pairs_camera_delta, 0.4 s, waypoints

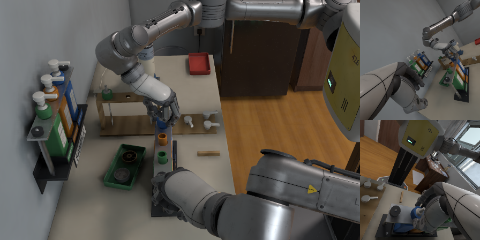R -50 -5 1020, 3 75 66, 93 22 -30, 28, tips 15 28 134, 26 72 136, 7 72 135, -11 44 71. L -11 159 690, -29 49 82, 66 73 -20, 30, tips 15 -28 134, 26 -73 135, 7 -74 135, -11 -43 71. Base. Camera 1638, -2 -75 -66

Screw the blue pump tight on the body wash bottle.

R: position x=+1 y=+0 z=+0 rotation rx=+0.7 ry=+26.8 rz=+24.0 grip=-19 thumb thumb_x=+3 thumb_y=+31 thumb_z=-10 index index_x=-2 index_y=-14 index_z=-4 middle middle_x=-1 middle_y=-13 middle_z=-5 ring ring_x=+0 ring_y=+0 ring_z=-3 | L: position x=+0 y=+0 z=+0 grip=+1 thumb thumb_x=+0 thumb_y=+1 thumb_z=+0 middle middle_x=+0 middle_y=+0 middle_z=+0 ring ring_x=+0 ring_y=+0 ring_z=+0 | base forward=+0 left=+0 turn_left=+0.0
